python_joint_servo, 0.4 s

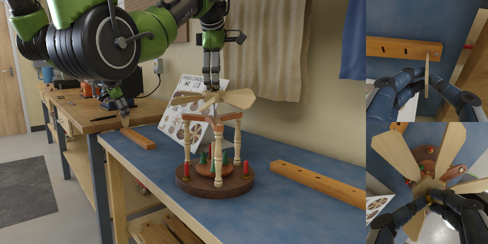R joints -9 1 117 12 -80 163, 502 -128 281, 0 0 -100, -88 -48 0, 4, tips 0 -9 144, 12 13 146, -12 10 145. L joints 27 18 62 -29 -43 -108, 601 491 99, 33 -7 -94, 23 97 0, 0, tips 0 9 145, 12 -9 146, -12 -7 146. Torso joints 831. Base. Camera -72 -590 361, 68 69 -24, 71 -70 -3
right.servo_j([-0.162, 0.012, 2.046, 0.218, -1.393, 2.841])
right.gripper.move(0.004)
right.move_thumb(0.000, -0.009, 0.144)
right.move_index(0.012, 0.013, 0.146)
right.move_middle(-0.012, 0.010, 0.145)
left.servo_j([0.470, 0.308, 1.086, -0.498, -0.748, -1.885])
left.gripper.move(0.000)
left.move_thumb(0.000, 0.009, 0.145)
left.move_index(0.012, -0.009, 0.146)
left.move_middle(-0.012, -0.007, 0.146)
torso.move(0.831)
base.move(0.000, 0.000, 0.000)

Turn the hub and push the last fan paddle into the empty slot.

right.servo_j([-0.151, 0.015, 2.041, 0.263, -1.408, 2.775])
right.gripper.move(0.000)
right.move_thumb(0.000, 0.000, 0.140)
right.move_index(0.012, 0.003, 0.142)
right.move_middle(-0.012, 0.004, 0.143)
left.servo_j([0.470, 0.299, 1.134, -0.480, -0.782, -1.910])
left.gripper.move(0.001)
left.move_thumb(0.000, -0.006, 0.138)
left.move_index(0.012, 0.002, 0.142)
left.move_middle(-0.012, 0.005, 0.141)
